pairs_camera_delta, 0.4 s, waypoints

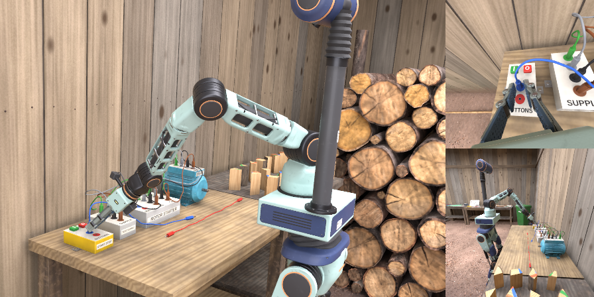R -433 255 1530, -72 61 32, 28 -17 94, 23. Base. Camera 646, 6 -98 -19

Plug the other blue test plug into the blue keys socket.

position x=+56 y=-31 z=-7 rotation rx=-2.5 ry=+1.4 rz=-8.1 grip=+8 | base forward=+0 left=+0 turn_left=+0.0
